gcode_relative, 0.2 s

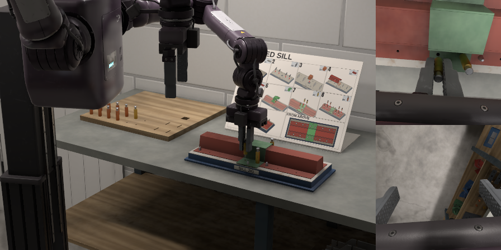R 350 -273 401, 0 0 -100, 0 100 0, 110. L 451 226 76, 0 0 -100, 92 -39 0, 11. Base. Camera 593 -1474 746, -17 93 -33, 98 18 -1

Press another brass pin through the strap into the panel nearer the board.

T2 G91 G1 X0.0 Y2.0 Z-0.5 A0.0 B0.0 C0.0 S0.0
